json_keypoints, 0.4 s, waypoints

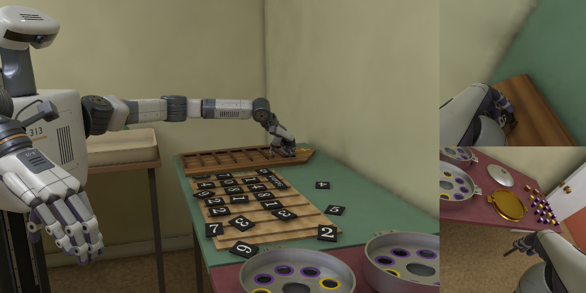R 516 -353 223, 0 0 -100, 100 0 0, 96, tips 15 -12 123, 21 106 124, 4 106 125, -13 107 122, -28 104 102. L 475 803 34, -24 25 -94, -81 -59 5, 38, tips 15 -10 124, 15 -83 126, 6 -44 75, -10 -40 66, -22 -39 59. Base. Camera 959 -744 488, -43 87 -25, 90 43 -5
{"right": {"points": [515.6, -352.6, 342.7, 457.8, -352.5, 222.6, 573.8, -352.7, 222.8], "thumb": [14.9, -12.0, 123.1], "index": [21.1, 105.6, 124.2], "middle": [3.9, 106.3, 125.3], "ring": [-12.5, 106.7, 121.6], "little": [-28.1, 104.4, 102.2]}, "left": {"points": [503.8, 772.5, 146.6, 451.7, 785.4, 35.3, 498.8, 819.7, 32.5], "thumb": [15.1, -10.1, 124.4], "index": [15.2, -83.5, 125.7], "middle": [6.0, -43.5, 74.7], "ring": [-9.7, -40.3, 65.8], "little": [-21.6, -39.1, 59.5]}, "base": [0.0, 0.0, 0.000]}

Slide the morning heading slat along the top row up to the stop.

{"right": {"points": [516.0, -352.6, 342.7, 458.1, -352.4, 222.7, 574.1, -352.7, 222.8]}, "left": {"points": [492.8, 787.4, 147.3, 441.2, 800.0, 35.8, 488.8, 834.1, 33.1], "thumb": [15.1, -9.8, 124.4], "index": [15.1, -83.7, 125.7], "middle": [6.0, -43.5, 74.9], "ring": [-9.7, -40.3, 65.3], "little": [-21.4, -38.9, 59.1]}, "base": [0.0, -0.1, 0.000]}
